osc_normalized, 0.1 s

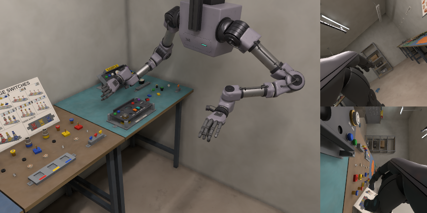R 448 -435 124, 75 -34 -57, 53 83 19, 20, tips 15 22 124, 23 71 126, 5 43 74, -11 40 66, -27 38 60. L 378 374 228, 60 22 -77, -72 -26 -64, 96, tips 15 12 123, 26 -105 124, 5 -106 125, -16 -106 122, -40 -102 103. Base. Camera 1211 1052 981, -56 -67 -49, -77 64 1

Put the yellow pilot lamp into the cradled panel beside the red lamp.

[-0.015, 0.004, -0.002, -0.073, -0.007, 0.089, 0.60, 0.000, 0.000, 0.000, 0.000, 0.000, 0.000, 0.000, 0.000, 0.000, 0.000, 0.000, 0.000, 0.000, 0.000, 0.000, 0.000, 0.000, 0.000, 0.000, 0.000, 0.000, -1.00, 0.000, 0.000, 0.000, 0.000, 0.000, 0.000, 0.000, 0.000, 0.000, 0.000, 0.000, 0.000, 0.000, 0.000, 0.000, 0.000, 0.000, 0.000]
